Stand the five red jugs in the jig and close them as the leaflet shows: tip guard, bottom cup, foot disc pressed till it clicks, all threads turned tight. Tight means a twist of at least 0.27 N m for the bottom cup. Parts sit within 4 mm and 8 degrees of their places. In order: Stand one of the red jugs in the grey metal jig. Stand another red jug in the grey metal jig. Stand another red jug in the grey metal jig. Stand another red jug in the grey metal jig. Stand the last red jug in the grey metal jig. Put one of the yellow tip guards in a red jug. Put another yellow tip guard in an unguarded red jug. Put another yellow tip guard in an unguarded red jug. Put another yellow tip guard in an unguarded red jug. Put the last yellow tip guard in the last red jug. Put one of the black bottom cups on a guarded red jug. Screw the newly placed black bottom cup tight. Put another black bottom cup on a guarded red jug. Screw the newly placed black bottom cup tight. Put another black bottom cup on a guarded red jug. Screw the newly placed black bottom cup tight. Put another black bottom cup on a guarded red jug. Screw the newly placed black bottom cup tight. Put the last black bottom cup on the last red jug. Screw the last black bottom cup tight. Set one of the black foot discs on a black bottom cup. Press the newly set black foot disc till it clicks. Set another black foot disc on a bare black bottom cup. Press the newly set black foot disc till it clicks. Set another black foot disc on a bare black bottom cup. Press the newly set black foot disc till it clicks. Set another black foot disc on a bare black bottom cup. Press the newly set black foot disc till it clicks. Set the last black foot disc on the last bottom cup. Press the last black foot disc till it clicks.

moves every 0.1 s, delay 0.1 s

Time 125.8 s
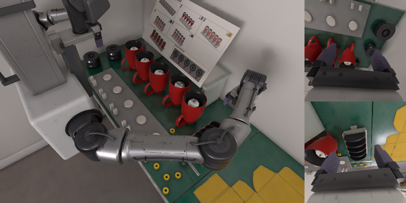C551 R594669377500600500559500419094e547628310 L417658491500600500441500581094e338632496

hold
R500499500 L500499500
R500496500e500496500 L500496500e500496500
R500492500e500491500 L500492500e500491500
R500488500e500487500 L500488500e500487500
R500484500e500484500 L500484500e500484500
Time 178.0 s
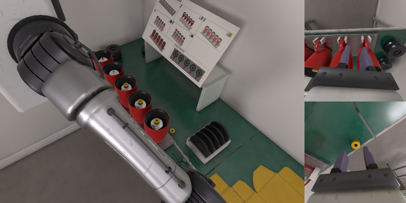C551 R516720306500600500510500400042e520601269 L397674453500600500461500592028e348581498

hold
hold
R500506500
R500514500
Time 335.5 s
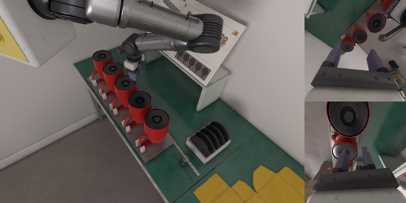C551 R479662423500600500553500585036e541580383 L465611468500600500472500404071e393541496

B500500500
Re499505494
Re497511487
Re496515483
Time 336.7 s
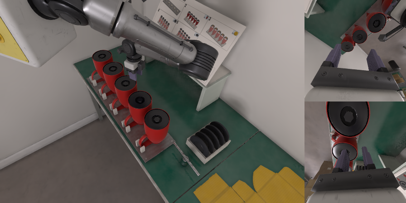C551 R479662423500600500553500585036e535595366 L465611468500600500472500404071e393541496

hold
hold
hold
R505500495500507500500
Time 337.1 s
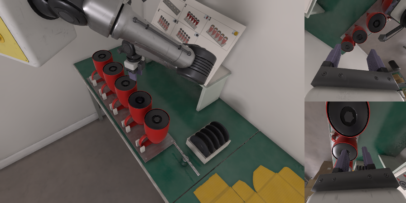C551 R479662423500600500553500585036e534596366 L465612468500600500472500404071e393541496

R512501489499516499500
R523502480498528498500
R531502473498539498488
R537502468498547497500
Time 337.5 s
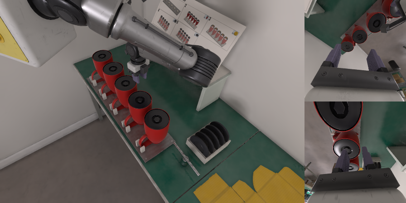C551 R488662415502600498581500558036e536590357 L465611468500600500472500404071e393541496

R538503466499549496500
R538504466499550495500
R539506466499550495500
R539508467500550495500
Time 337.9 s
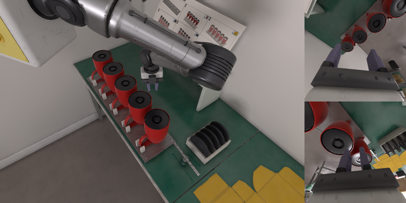C551 R502664403505600494600495498024e539581346 L465612468500600500472500404071e393541496

R538511467500550494500
R537513467500550493500
R537515468501550492500
R537517469501549492500
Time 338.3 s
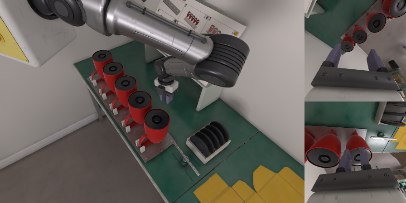C551 R519669389508599489571487431024e540570338 L465611468500600500472500404071e393541496

R536520470501549492500
R535522471502549491500
R535523472503549490500
R535525472503549489500
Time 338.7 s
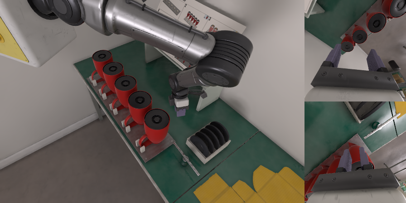C551 R536679375511598485496485401024e540567335 L465611468500600500472500404071e393541496

R534525472503549489500
R533525473503547489500
R531522475504543490500
R523517482503533492500
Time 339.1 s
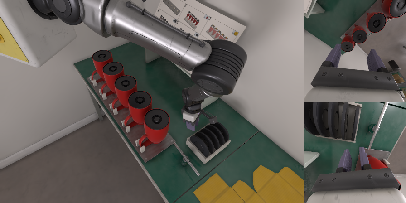C551 R550690363514597480433495426024e538573334 L465611468500600500472500404071e393541496

R515511488502521494500
R507505495501510497500
hold
hold
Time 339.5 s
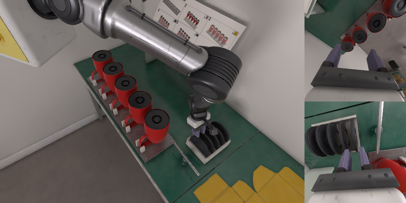C551 R555692360515597479419500442024e537575333 L465611468500600500472500404071e393541496

hold
R501504498
R502508496
R503514495
R504518494
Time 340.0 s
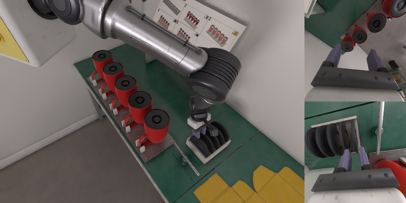C551 R555695359515597479419500441024e536578334 L465611468500600500472500404071e393541496

R504518495
R502516496e496514505
R502512498
R502507499500500500476
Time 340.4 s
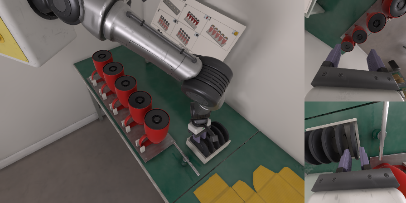C551 R556701357515597479419500441024e534583335 L465611468500600500472500404071e393541496

hold
hold
R500500500
hold
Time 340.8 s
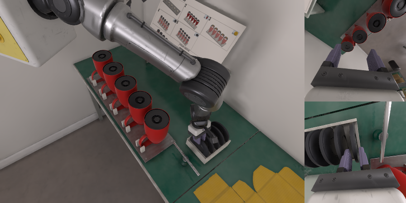C551 R557703357515597479419500441013e533585335 L465611468500600500472500404071e393541496

hold
R500499500
R499495500
R500488500
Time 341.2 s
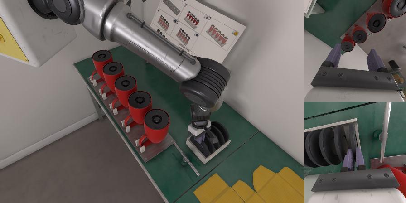C551 R557703357515597479419500441009e534584335 L465612468500600500472500404071e393541496

R500477500
R499468501500499500500
R493462507502493500500
R484460514504485500500
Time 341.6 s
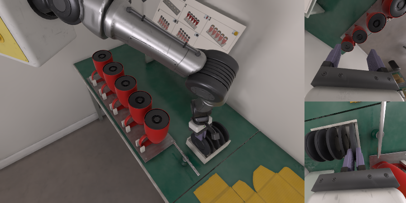C551 R556692357516597480420500440009e538571333 L465611468500600500472500404071e393541496

R472459524505475499500
R464459533507468497500
R459460537507464495500
R459462538506463494500
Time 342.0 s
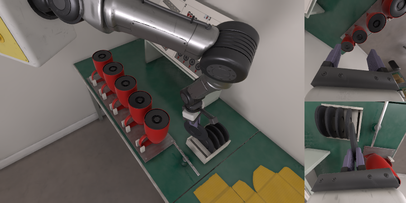C551 R546677366522597493443507418009e541559333 L465611468500600500472500404071e393541496

R458466540506464492500
R457472543505464490500
R454480546505464488500
R453486548504465486500
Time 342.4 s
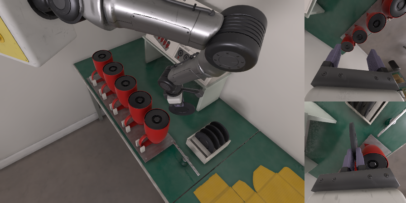C551 R526661385532593518501518402009e541557334 L465611468500600500472500404071e393541496

R453491550503466484500
R453493551503467482500
R452493551502468480500e480567511
R452493550501469479500e476566520
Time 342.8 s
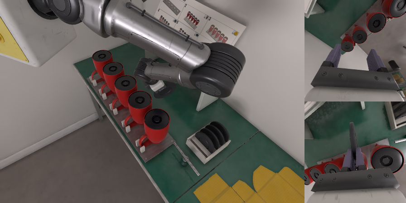C551 R505657406539583540552515416009e534583335 L465611468500600500472500404071e393541496

R452493551501471477500e473564527
R452494549501472476500e471559532
R452496548500473474500e469553538
R452498546499474473500e467547541
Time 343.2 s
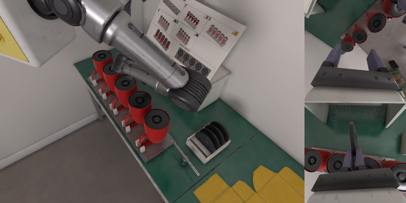C551 R485654427544568559584492446009e522609348 L465612468500600500472500404071e393541496

R450503544499476471500e465542544
R448509541499477470500e463537545
R446514538499479469500e461532545
R446519535499481468500e459527545
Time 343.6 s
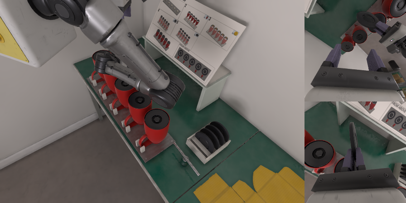C551 R466655444546551572587458473009e510622363 L465611468500600500472500404071e393541496

R446521534499483467500e457522544
R446521533499485466500e454518544
R446521533498487466500e450514543
R446521532498488466500e447510542
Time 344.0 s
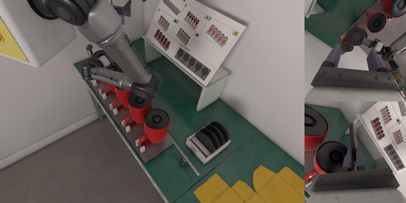C551 R443664458546528584560420493009e491632382 L465611468500600500472500404071e393541496

R447521532499490466500e443505539
R452519529500493468500e442502534
R463515522499496476500
R477510514499498484500
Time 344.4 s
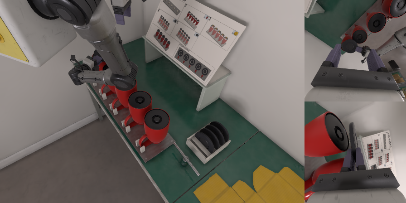C551 R420672472543505590515401499009e467634398 L465611468500600500472500404071e393541496

R491505506499499492500
hold
hold
hold
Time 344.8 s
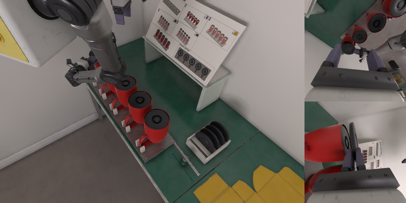C551 R414675475542500591500400500009e458634402 L465611468500600500472500404071e393541496

R500504500
R501508500
R500510499
R500510499
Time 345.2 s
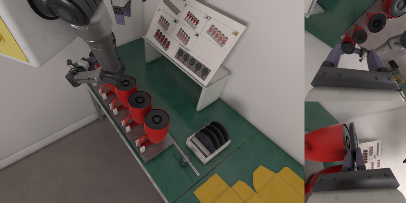C551 R414677475542500591500400500009e457634402 L465611468500600500472500404071e393541496

R500508499
R500505500500500500511
hold
hold
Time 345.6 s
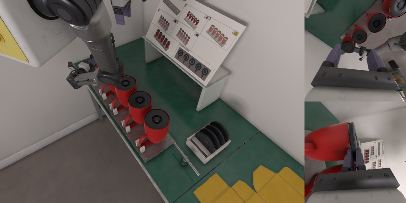C551 R414680475542500591500400500009e455634401 L465611468500600500472500404071e393541496

hold
hold
hold
R500500499
R499500497
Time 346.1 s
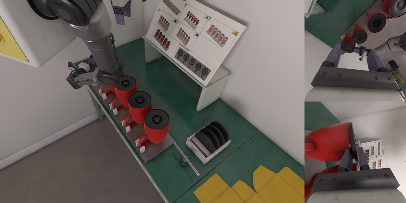C551 R414680475542500591500400500020e455634401 L465611468500600500472500404071e393541496

R497500494
R495500489
R493499485
R495494490
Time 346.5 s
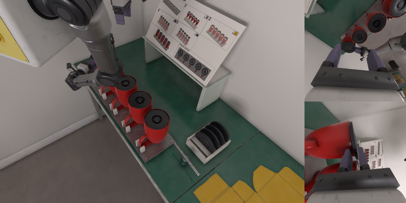C551 R412680471542500591500400500020e455635399 L465611468500600500472500404071e393541496

R498489498
R502490507
R504496511
R505499512
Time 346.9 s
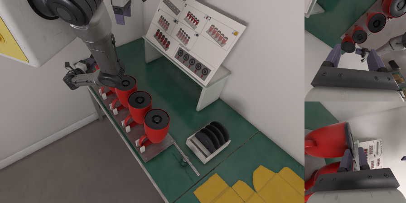C551 R413677472542500591500400500020e457635400 L465611468500600500472500404071e393541496

R505499511
R504500509
R503500506
hold
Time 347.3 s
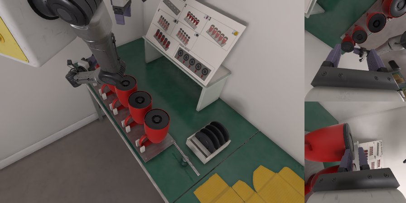C551 R414677476542500591500400500020e457634401 L465611468500600500472500404071e393541496

hold
R499498499e503498503
R499494498
R499489498
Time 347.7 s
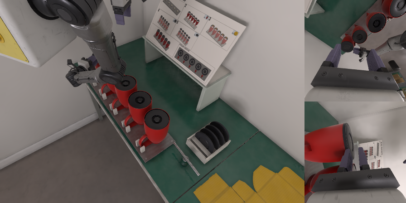C551 R414676476541500591500400500020e458634402 L465612468500600500472500404071e393541496

R500487500498500501500
R505491509492500504500
R510496520486500506500
R512500527483500508500
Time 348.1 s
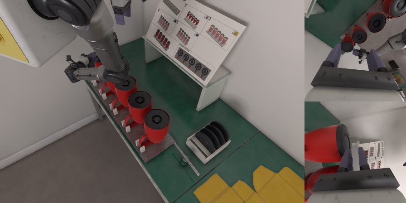C551 R415672478541509591504400508020e462633403 L465612468500600500472500404071e393541496

R513502529482500509500
R512504527482500508500
R511505522485499507500e509492513
R506507512491499505500e505495509
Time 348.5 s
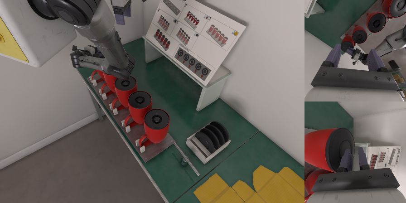C551 R421673490539537585515407533020e467631407 L465611468500600500472500404071e393541496

R502509504496500502500
R499510499
R499509499
R500510498
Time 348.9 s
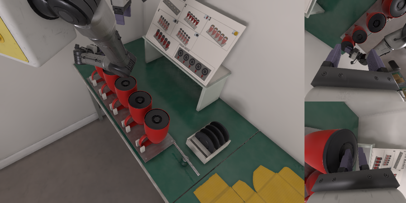C551 R422675492537542583517409538018e467630409 L465611468500600500472500404071e393541496

R500510498
hold
hold
R501506499
R501501499
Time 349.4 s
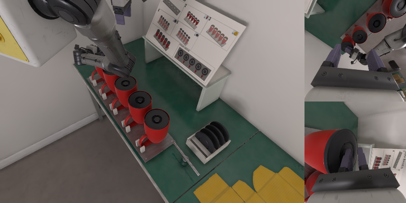C551 R421675492538541583517409538017e467630409 L465612468500600500472500404071e393541496

R502492499499501502500
R506482496500502504500
R519480485501506512500
R532486472501512520504
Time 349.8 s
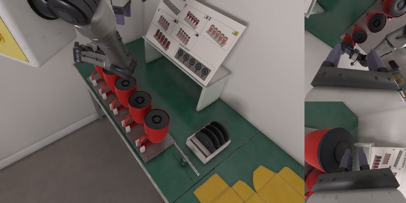C551 R425670489537545581526411537020e473631405 L465611468500600500472500404071e393541496

R542493460501517526500e537505458
R547496454502521530500e539503450
R551498452502524530500e536501445
R552500452502525530500e533498442
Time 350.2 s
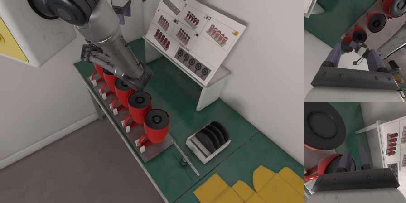C551 R444667471538559571568430522024e488632385 L465611468500600500472500404071e393541496

R551502452502526529500e529494442
R551504453502528527500e527489443
R551508453501529525500e524485446
R551510454501530524500e522482448
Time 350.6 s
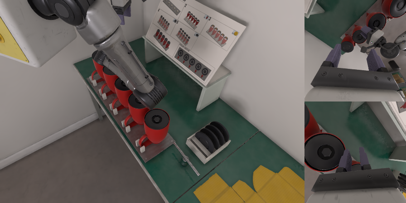C551 R463668454536572559591460492024e498630367 L465611468500600500472500404071e393541496

R551510453501531523500e521479450
R550510453501532522500e521475453
R550510454501532520500e519473457
R551510454500534518500e517470460
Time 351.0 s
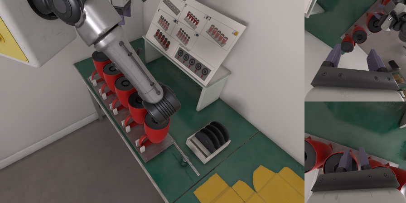C551 R485673434534583544586492450024e507620346 L465611468500600500472500404071e393541496

R551510453499535517500e516469464
R550510454499535515500e515469468
R550511454499535514500
R549512454499536512500
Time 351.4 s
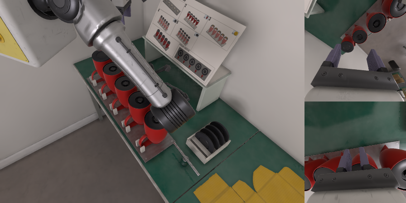C551 R509677412529592525544510411024e516604327 L465612468500600500472500404071e393541496

R550513454498537511500
R550514455497537509500
R551514456497537507500e504485489
R550515455497538506500e502489492
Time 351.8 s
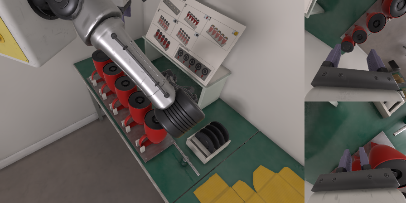C551 R531683392524597506489509401024e518596320 L465611468500600500472500404071e393541496

R550514455496538504500e499496495
R549515455495537502500e497502498
R548514457495536501500
R545512460495534500500
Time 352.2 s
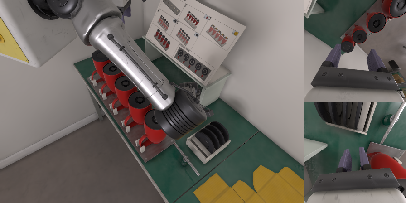C551 R549689376519598490444503417024e517595318 L465612468500600500472500404071e393541496

R534509470496526499500
R520506482497516498500
R509503492498507499500
hold
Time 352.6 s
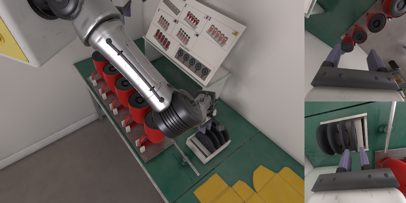C551 R562692364515597480419500442024e516599321 L465611468500600500472500404071e393541496

R500501500
hold
hold
R501504499
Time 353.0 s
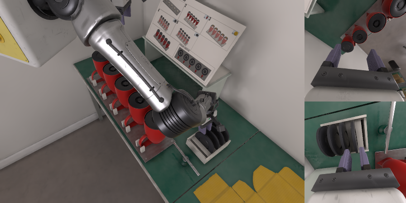C551 R562693364515597479419500441024e516599321 L465611468500600500472500404071e393541496

R502509498
R502514497
R503518496
R503518496
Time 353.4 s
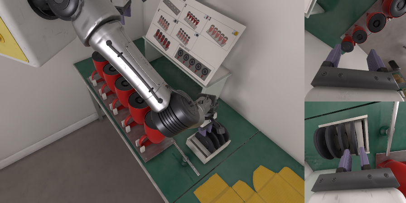C551 R563697363515597479419500441024e515601323 L465611468500600500472500404071e393541496

R502516497
R502511498
R501507498500500500476
hold
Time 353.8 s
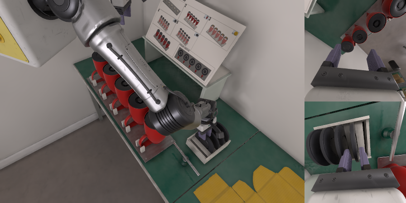C551 R564703362515597479419500441024e514606327 L465611468500600500472500404071e393541496

hold
hold
R500500500
hold
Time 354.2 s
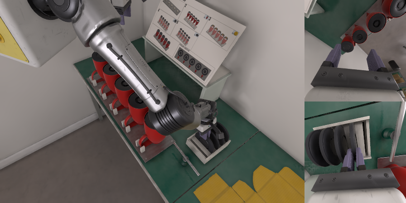C551 R564703362515597479419500441009e514606327 L465611468500600500472500404071e393541496

R500499500
R500494500
R500488500
R500478500e508482488
R498469501500499500500
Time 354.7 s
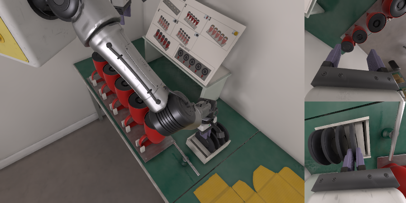C551 R564701362515597479419500441009e514604325 L465611468500600500472500404071e393541496

R491464507501492499500
R480465515503484498500
R467468525504473496500
R458469533504465493500
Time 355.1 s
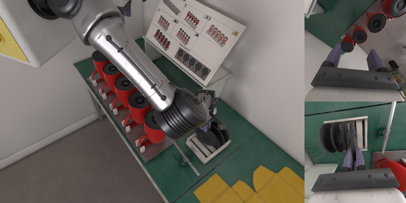C551 R560687365519597483427503432009e518593317 L465611468500600500472500404071e393541496

R452471538504461491500e503480489
R451473539503460490500e504486495
R451475540501461487500e502497500
R450478541500462485500
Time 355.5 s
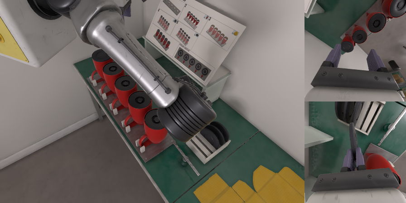C551 R541674380535594503473513405009e519584312 L465611468500600500472500404071e393541496

R449481543499463484500
R450483544498464482500
R450484545497465479500
R449485544495467477500e483541521
